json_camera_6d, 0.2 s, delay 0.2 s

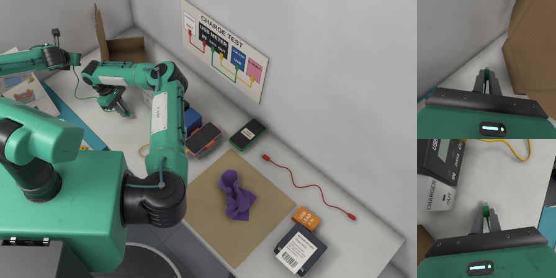R -329 -106 1561, 38 62 68, -39 78 -49, 15. L -535 -323 1592, 7 -19 98, 99 12 -5, 12. Base. Camera 1301, 2 -54 -84
{"right": {"position": [-0.329, -0.106, 1.561], "rotation": [0.837, 0.078, -0.541, -0.391, 0.778, -0.492], "gripper": 0.015}, "left": {"position": [-0.535, -0.323, 1.592], "rotation": [0.109, -0.974, -0.196, 0.991, 0.122, -0.052], "gripper": 0.012}, "base": [0.000, 0.000, 0.000]}

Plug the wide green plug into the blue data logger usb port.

{"right": {"position": [-0.286, -0.105, 1.512], "rotation": [0.902, -0.119, -0.416, -0.132, 0.839, -0.527], "gripper": 0.000}, "left": {"position": [-0.480, -0.319, 1.501], "rotation": [0.214, -0.956, -0.201, 0.962, 0.243, -0.127], "gripper": 0.000}, "base": [0.000, 0.000, 0.000]}
